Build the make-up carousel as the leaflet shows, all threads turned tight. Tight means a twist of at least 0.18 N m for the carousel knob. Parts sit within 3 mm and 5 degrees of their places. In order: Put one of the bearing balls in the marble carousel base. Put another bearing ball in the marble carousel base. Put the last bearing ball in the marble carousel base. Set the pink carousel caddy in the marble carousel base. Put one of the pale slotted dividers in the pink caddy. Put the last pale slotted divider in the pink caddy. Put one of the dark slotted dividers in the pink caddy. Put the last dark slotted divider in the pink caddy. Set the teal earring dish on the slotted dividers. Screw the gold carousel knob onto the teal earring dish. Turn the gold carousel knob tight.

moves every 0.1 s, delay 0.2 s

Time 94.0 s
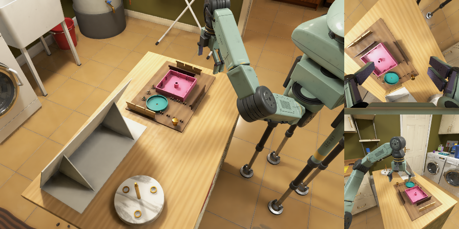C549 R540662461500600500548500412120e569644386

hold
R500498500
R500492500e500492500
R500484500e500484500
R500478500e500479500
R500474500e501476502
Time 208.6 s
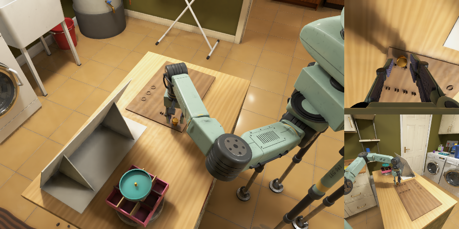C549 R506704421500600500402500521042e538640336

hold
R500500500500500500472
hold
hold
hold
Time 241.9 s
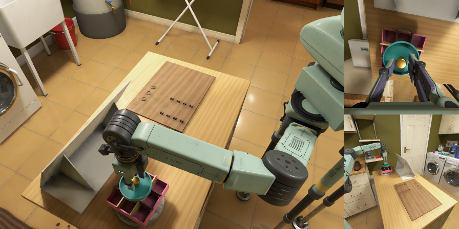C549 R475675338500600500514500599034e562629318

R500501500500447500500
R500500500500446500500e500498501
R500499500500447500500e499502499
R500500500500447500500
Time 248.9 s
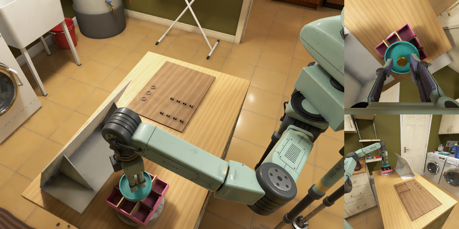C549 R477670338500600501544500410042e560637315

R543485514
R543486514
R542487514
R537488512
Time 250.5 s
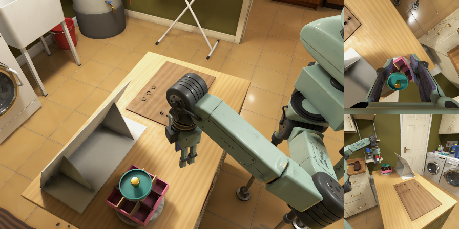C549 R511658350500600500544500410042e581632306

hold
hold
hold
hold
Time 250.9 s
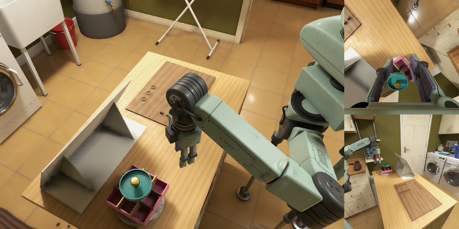C549 R511658350500600500544500410042e581632306

done
